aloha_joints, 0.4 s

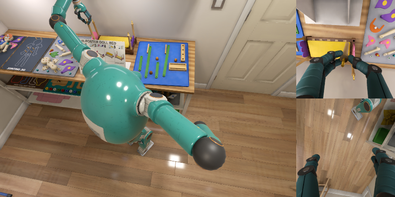R joints 65 134 -113 144 69 -36 -22, 112 -456 64, 1 1 -100, 64 77 1, 126, tips 0 -75 146, 12 74 147, -12 74 147. L joints 70 108 -59 58 -71 99 92, 334 695 312, 4 -6 -100, -50 86 -7, 10, tips 0 13 144, 12 -14 146, -12 -14 146. Torso joints 473. Base. Camera -218 -452 1024, 36 36 -86, 63 -77 -5
[1.219, 1.877, -1.025, 1.005, -1.246, 1.721, 1.613, 0.08, 0.000, 0.013, 0.144, 0.012, -0.014, 0.146, -0.012, -0.014, 0.146, 1.130, 2.333, -1.972, 2.507, 1.206, -0.634, -0.381, 1.00, 0.000, -0.075, 0.146, 0.012, 0.074, 0.147, -0.012, 0.074, 0.147, 0.473, 0.000, 0.000, 0.000]

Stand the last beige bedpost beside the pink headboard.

[1.057, 1.917, -1.141, 0.990, -1.092, 1.538, 1.474, 0.00, 0.000, -0.004, 0.136, 0.012, -0.001, 0.140, -0.012, 0.001, 0.140, 1.130, 2.333, -1.971, 2.506, 1.206, -0.634, -0.380, 1.00, 0.000, -0.075, 0.146, 0.012, 0.074, 0.147, -0.012, 0.074, 0.147, 0.473, 0.000, 0.000, 0.000]
